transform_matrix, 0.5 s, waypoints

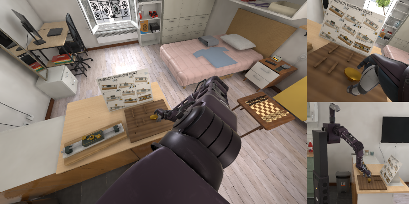R 321 -334 100, 21 32 -93, 84 -55 0, 36, tips 13 6 104, 12 72 106, 5 37 62, -8 34 55, -18 33 50. Base. Head -48 55. Camera 98 -58 809, 38 -42 -82, -74 -67 0
matrix: 0.505 0.838 0.205 0.321 0.776 -0.545 0.316 -0.334 0.377 0.000 -0.926 0.100; gripper: 0.036; thumb: 0.013 0.006 0.104; index: 0.012 0.072 0.106; middle: 0.005 0.037 0.062; ring: -0.008 0.034 0.055; little: -0.018 0.033 0.050
base: 0.000 0.000 0.000
head: -0.837 0.959

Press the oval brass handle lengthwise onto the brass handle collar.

matrix: 0.506 0.838 0.205 0.332 0.777 -0.546 0.313 -0.337 0.375 0.001 -0.927 0.094; thumb: 0.013 0.006 0.105; index: 0.012 0.073 0.106; little: -0.017 0.033 0.050
